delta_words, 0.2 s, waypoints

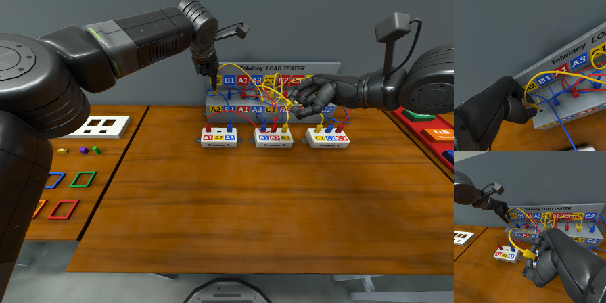R 145 237 334, -71 70 4, 5 0 100, 5, tips 18 33 106, 18 60 108, 7 45 63, -10 43 56, -22 42 51. L -44 287 546, 8 100 2, 9 1 -100, 0, tips 14 -36 125, 16 -54 126, 6 -45 63, -10 -42 56, -22 -42 51. Base. Head 0 36. Camera 428, 0 76 65, 100 0 0

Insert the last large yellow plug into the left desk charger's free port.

R right 0 close 5t501510496i502490495m500500500r500499500l500500500 L right 4 down 10 near 4 tipnear 1 ccw 2 open 1t502487496i503515494m500501500r500500500l501501501 B500500500 E499500
